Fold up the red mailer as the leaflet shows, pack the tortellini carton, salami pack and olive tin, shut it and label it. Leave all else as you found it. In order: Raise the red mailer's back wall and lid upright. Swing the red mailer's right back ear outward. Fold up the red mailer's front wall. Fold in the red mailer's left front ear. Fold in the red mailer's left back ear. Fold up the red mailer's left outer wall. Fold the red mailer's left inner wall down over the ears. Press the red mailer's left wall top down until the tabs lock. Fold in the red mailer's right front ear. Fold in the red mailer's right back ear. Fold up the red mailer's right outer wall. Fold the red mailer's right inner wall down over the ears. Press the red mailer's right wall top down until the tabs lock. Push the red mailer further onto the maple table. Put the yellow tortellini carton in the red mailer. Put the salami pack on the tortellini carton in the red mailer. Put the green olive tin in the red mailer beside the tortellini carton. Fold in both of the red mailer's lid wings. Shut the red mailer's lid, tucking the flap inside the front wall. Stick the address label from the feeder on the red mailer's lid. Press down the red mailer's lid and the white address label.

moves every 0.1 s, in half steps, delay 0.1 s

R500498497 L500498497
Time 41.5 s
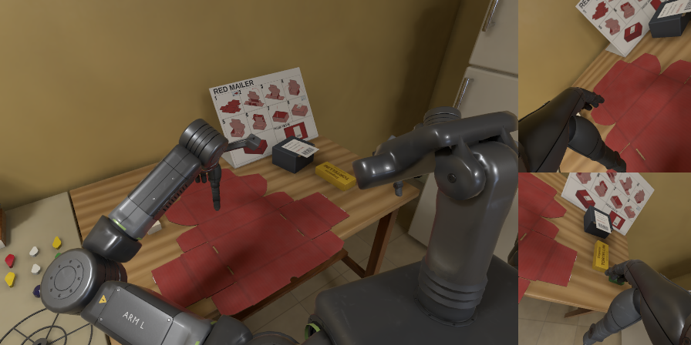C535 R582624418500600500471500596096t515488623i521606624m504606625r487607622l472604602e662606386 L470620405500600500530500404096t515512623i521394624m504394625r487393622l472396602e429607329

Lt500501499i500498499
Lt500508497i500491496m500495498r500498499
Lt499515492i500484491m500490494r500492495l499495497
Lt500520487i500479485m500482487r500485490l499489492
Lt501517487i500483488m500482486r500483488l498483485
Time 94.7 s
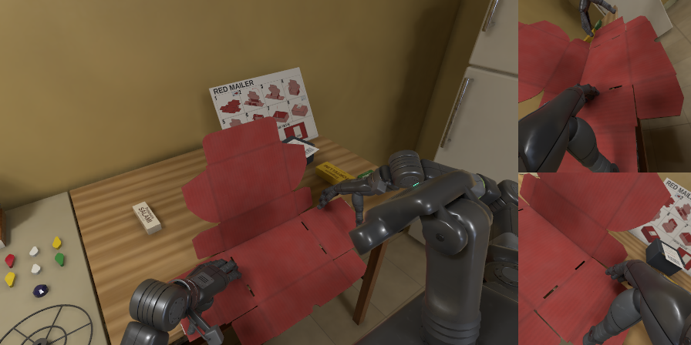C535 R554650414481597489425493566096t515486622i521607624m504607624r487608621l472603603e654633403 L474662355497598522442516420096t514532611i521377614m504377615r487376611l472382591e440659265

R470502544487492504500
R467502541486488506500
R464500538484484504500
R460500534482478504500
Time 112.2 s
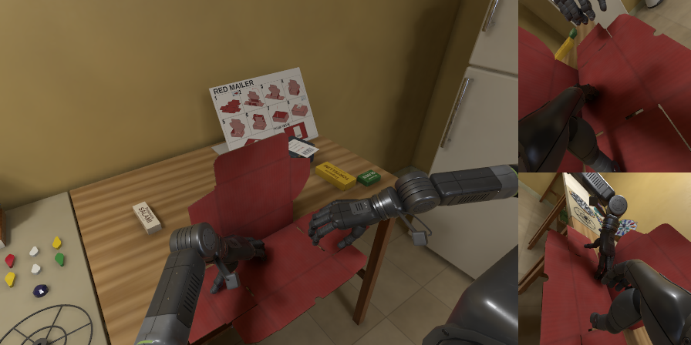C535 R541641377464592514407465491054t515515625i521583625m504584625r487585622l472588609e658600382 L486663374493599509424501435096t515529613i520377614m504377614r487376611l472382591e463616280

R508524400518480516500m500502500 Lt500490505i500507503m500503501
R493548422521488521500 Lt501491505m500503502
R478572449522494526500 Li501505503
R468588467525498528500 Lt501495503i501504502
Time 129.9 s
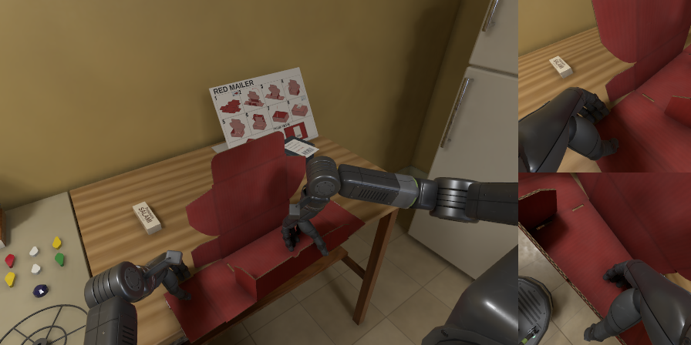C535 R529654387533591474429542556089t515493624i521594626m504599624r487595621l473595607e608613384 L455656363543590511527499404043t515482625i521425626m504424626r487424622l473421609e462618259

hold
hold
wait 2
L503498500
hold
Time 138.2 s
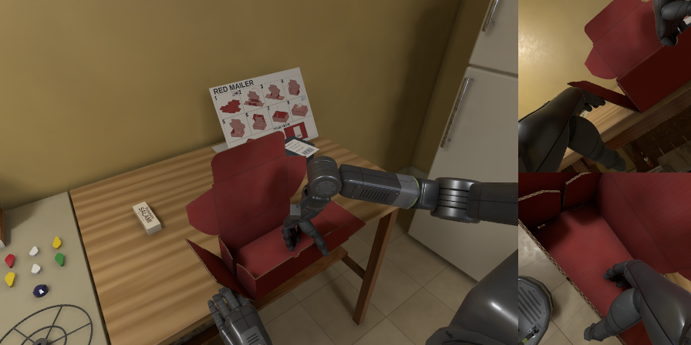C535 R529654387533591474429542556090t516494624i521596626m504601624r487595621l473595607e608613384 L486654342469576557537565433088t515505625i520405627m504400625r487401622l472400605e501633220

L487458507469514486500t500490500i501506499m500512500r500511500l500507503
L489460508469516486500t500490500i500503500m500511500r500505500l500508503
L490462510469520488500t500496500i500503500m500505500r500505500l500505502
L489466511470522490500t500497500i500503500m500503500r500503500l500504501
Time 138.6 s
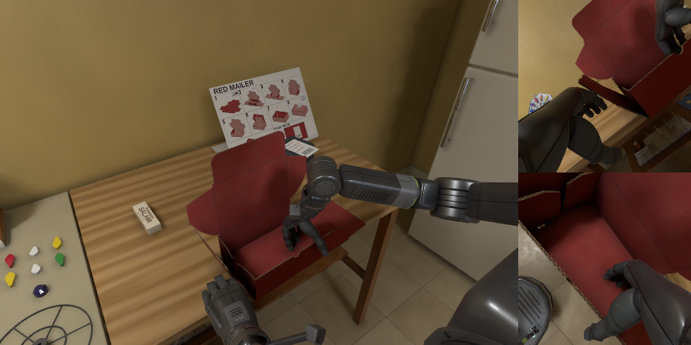C535 R529654387533591474429542556090t516494624i521596626m504600624r487595621l473595607e608613384 L484646342482590541533544417065t515493625i521413626m504414625r487412622l472410609e476623229

L487468513472522491500t500494500m500502500
L489470511472522491500t501481498i500509499m500505499
L489470511472524491500t502470495i500515499m500509499
L487470513470524490500t500505500i500498500m500499500
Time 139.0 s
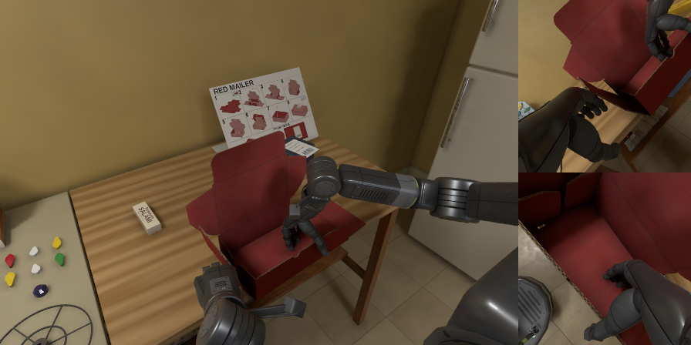C535 R529654387533591474429542556089t516494624i521596626m504600624r487595621l473595607e608613384 L481639343492597523520524405047t516481624i521420625m504418625r487415622l472412609e461611238

L490472515475526491500i500491500
L493476518484530496500i500487500
L493482521493534499500i501493499
L491484523496536499500i501496500
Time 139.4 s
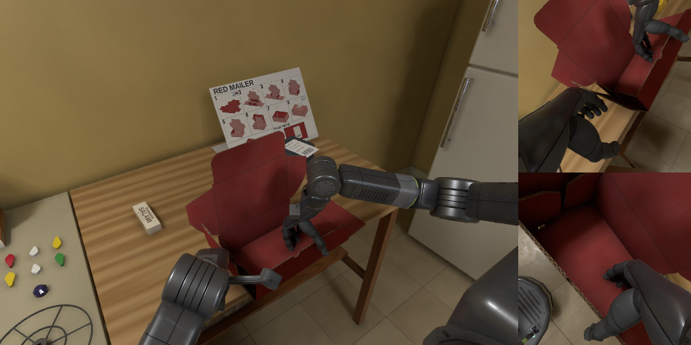C535 R529654387533591474429542556089t516494624i521596626m504600624r487595621l473595607e608613384 L479634346499600508500508400060t515490625i521414625m504416625r487415622l472412609e455605246

L491486523494536500500
L493484524496538501500i500499500
L496488524500536500500i500501500
L497494523507534496500
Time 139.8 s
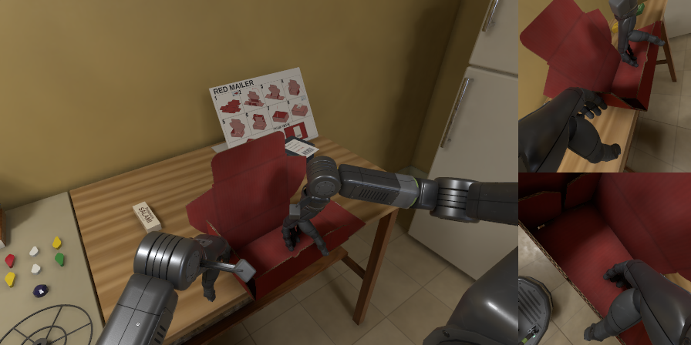C535 R529654387533591474429542556089t516494624i521595626m504600624r487595621l473595607e608613384 L477631350501600505474506404062t515491625i521412625m504416625r487415622l472412609e452603252

L498500521514532492500i500502500
L498502521516530490500
L500502523517530492500i500501500
L500502525518530490500
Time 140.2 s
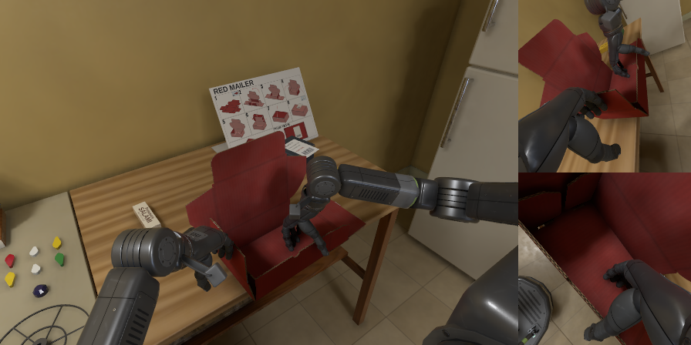C535 R529654387533591474429542556089t516494624i521595626m504600624r487595621l473595607e608613384 L477631355509599514452517414061t515491625i521415625m504416625r487415622l472412609e453605255

L504504524520528489500
L515506527520526486500
L524508530521524485500
L527512530521522482500i500501500
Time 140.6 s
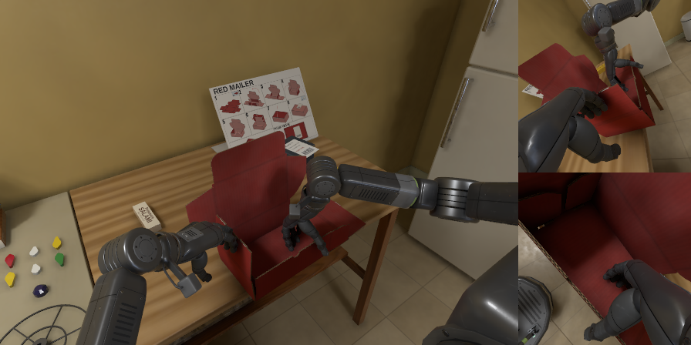C535 R529654387533591474429542556089t516494624i521595626m504600624r487595621l473595607e608613384 L479632361523594525439534429060t515491625i521415625m504416625r487415622l472412609e457611260

L528518528521520479500m500499501
L528526528523518478500i500499500m500499500
L530534527519514479500i500496500
L530538524514512483500
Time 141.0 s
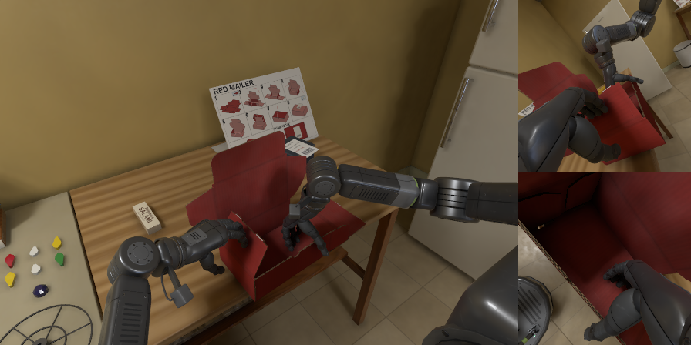C535 R529654387533591474429542556089t516494624i521595626m504599624r487595621l473595607e608613384 L485636367542584536437555445059t515491625i521419625m504415625r487415622l472412609e464620266

L524534519509508492500i500494500
L513518510503504497500
Li500499500
Li500501500
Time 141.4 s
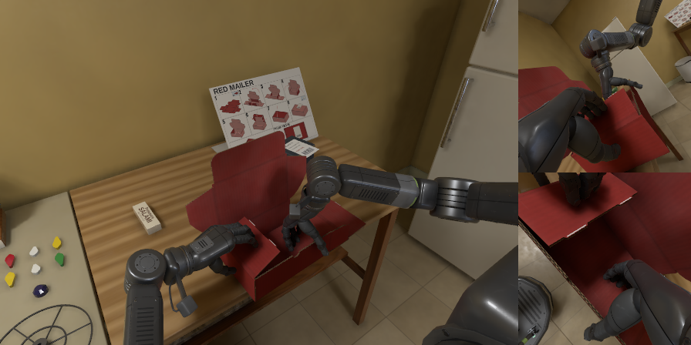C535 R529654387533591474429542556089t516494624i521595626m504600624r487595621l473595607e608613384 L489641370549579538438562452061t515491625i521413625m504415625r487415622l472412609e467623269

Li500502500m500500501
L504506504496502504500t500495500i500505500m500505501r500505500l500505500
L507512507491506511500i500506501
L510518507487506518500i500505500r500505500
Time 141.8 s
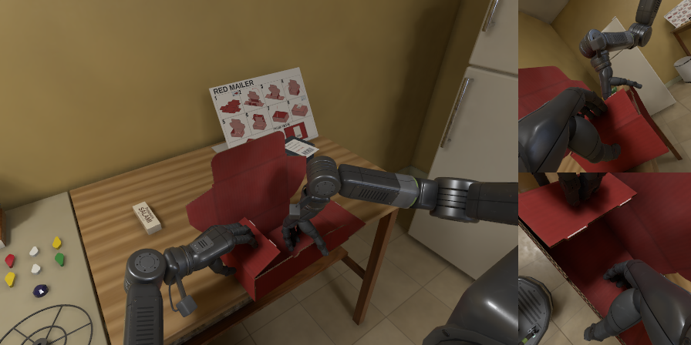C535 R529654387533591474429542556089t516494624i521595626m504600624r487595621l473595607e608613384 L489642370548580536436560451057t515489625i521417625m504416625r487417622l472416610e467622271

L510520507486504520500t500496500i500505500m500505500r500505500l500504500e484482513
L508522506484500521500t500496500i500505500m500506500r500505500l500504500
L506524506483500523500i500505500m500499500r500505500l500504500
L504524504481500524500t500496500i500502500m500501500r500504500l500504500
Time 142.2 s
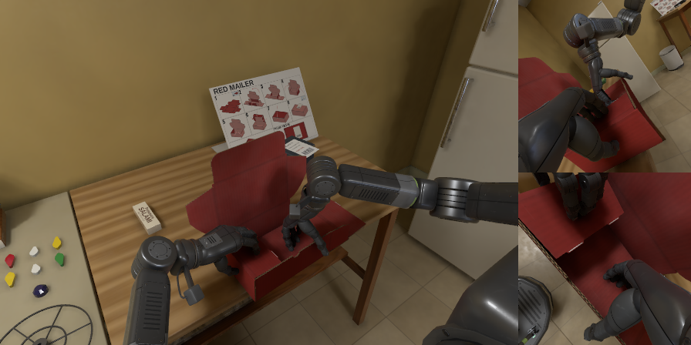C535 R529654387533591474429542556089t516494624i521595626m504600624r487595621l473595607e608613384 L490647371536590526428544447047t515484625i521423626m504422626r487423622l472421609e464618274

L506522503481500524500t500494499i500502499m500501499
L504520501483500523500t500493499i500504499m500504499r500503500l500504500
L503518500484500521500i500505499m500504499r500502500l500504500
L503518500486500520500i500504500m500503500
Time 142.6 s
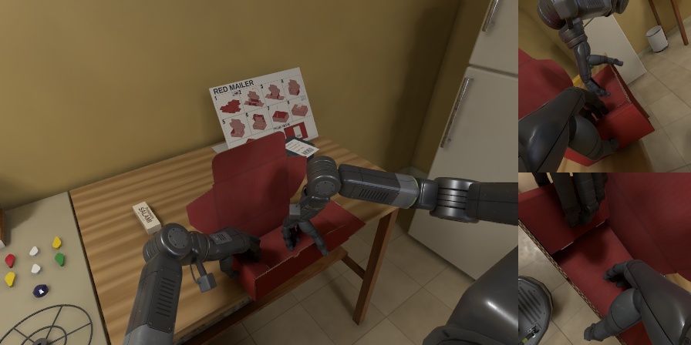C535 R529654387533591474429542556089t516494624i521595626m504600624r487595621l473595607e608613384 L490651371520597514422525443040t515479624i521425625m504423625r487427622l472425609e462615277

L503516503486500520500i500504500m500503500r500502499l500502500
L501514501487500518500t500497499r500502499l500502500
L501510501489500514500t500496500i500504500m500502500l500502500
L500510500491500511500t500495499i500505500m500502500l500502500
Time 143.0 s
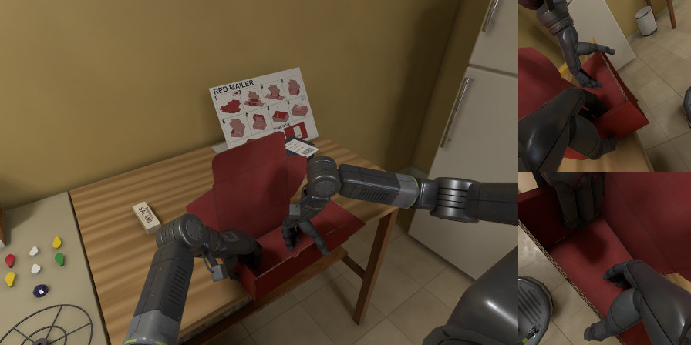C535 R529654387533591474429542556089t516494624i521595626m504600624r487595621l473595607e608613384 L490654371507600505419508441034t515476623i521428625m504427625r487429621l472428609e462613281

L499510499494500508500t500494500i500505500m500503500l500502500
L497508497496500507500t500492499i500506499m500503500l500502500
Lt501492499i500506499m500503500l500502500
L499502499t501491498i500507499m500504500l500503500
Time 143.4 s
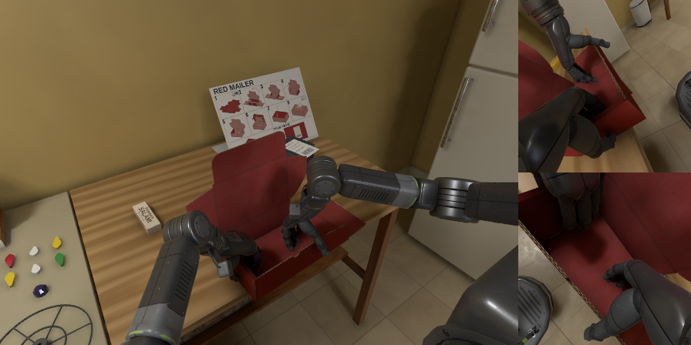C535 R529654387533591474429542556089t516494624i521595626m504600624r487595621l473595607e608613384 L489656370501600500419501441025t515472623i521432625m504430625r487429621l472431609e462613282

L499504499t501491498i500508499m500504500l500503500
L497504497499500501500t501489497i500509498m500504499l500503500
L497506497t501488497i499510498m500505499
L496506496t501487497i499511498r500501500l500502500
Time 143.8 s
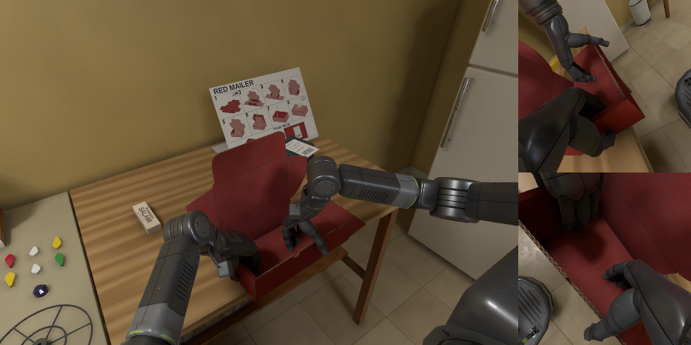C535 R529654387533591474429542556089t516494624i521595626m504600624r487595621l473595607e608613384 L489656370500600500419500441022t516470623i521433625m504432625r487429621l472434609e462612282

L496506496500500497500t501486496i499511497m500505498
L496506496t501486496i500512497m501506498
L496506496501500499500t502485495i500513496r500501500
L496506496503500497500t502484495i500514496
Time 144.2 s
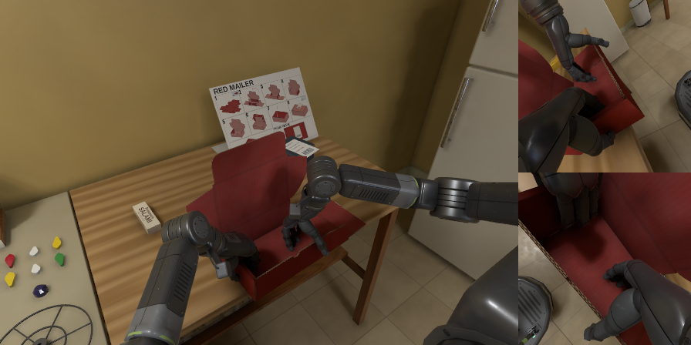C535 R529654387533591474429542556089t516494624i521596626m504600624r487595621l473595607e608613384 L488656370502600501419502441021t515469623i521433625m504432625r487430621l472436609e462613281

L496506496501500496500
L496504496501500496500t502483494i499515495m500508497r500502500
L494500494503500494500
L494498494504500493500t502481493i499516495l501501499
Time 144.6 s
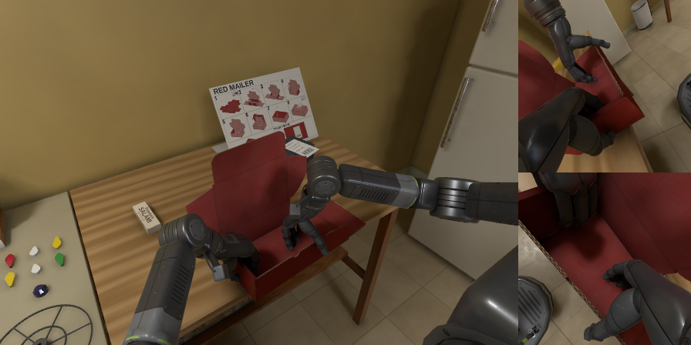C535 R529654387533591474429542556089t516494624i521595626m504600624r487595621l473595607e608613384 L488656370505600503419506441020t516468623i521433625m504432625r488432621l472435610e462613280

L493494496506500492500t502481493i500517495m500509497r500502500l501503499
L494490497507500493500t502481493i500517494m500509497
L497488497507500493500t502481493i500517494m500509497r500502500l500502500
L497488497506500494500t502481493i499517495m500508498r500502500l500502500
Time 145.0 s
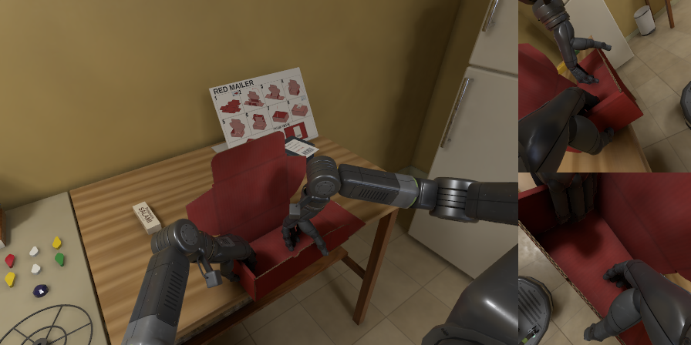C535 R529654387533591474429542556089t516493624i521595626m504599624r487595621l473595607e608613384 L487656369510599506420511442011t516463622i521437624m504437624r488433621l473437609e462614278

Lt503481492i499515495r500502500
L501492501501500499500t503480491i499515495m501506499r500503500
Lt503477490i499517494m501507498l500501500
Lt503476489i499517493m501508497r500503500
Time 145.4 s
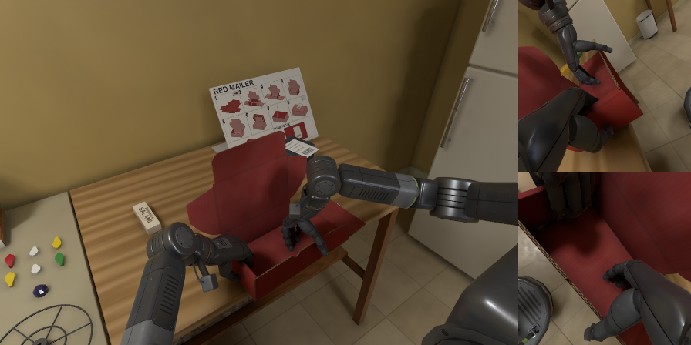C535 R529654387533591474429542556089t515493624i521595626m504599624r487595621l473595607e608613384 L487656369512599509420515442004t516461622i521442625m505441624r488437621l473438609e462615277

Lt503474488i499519492m500509497r500503499l500501500
Lt504472486i499520491m500510496r500503499
Lt504471486r500503500l500502500
Lt502470485i494520491m500510495
hold
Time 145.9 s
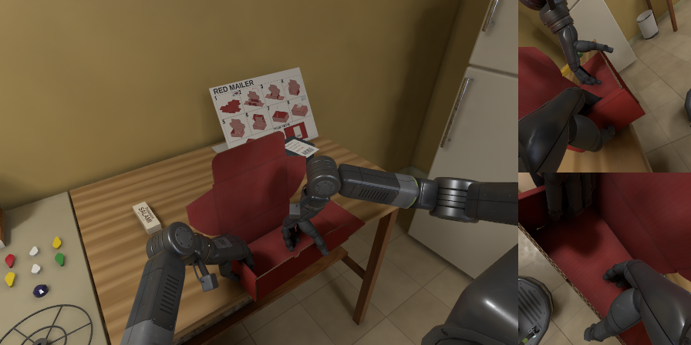C535 R529654387533591474428542556089t515493624i521594626m504599624r487595621l473595607e608613384 L487655369512599509420515442003t519462623i529444624m504443624r488441620l473440609e462615277

Lt499476489i491518492m500507497r500501500
Lt500491497i497505498m501502499
Lt500501500i500499500m501499500r500499500l500499500
Li500498500m500498500r500498500l500498500
Lt500501500i501498500m500498500r500497500l500497500
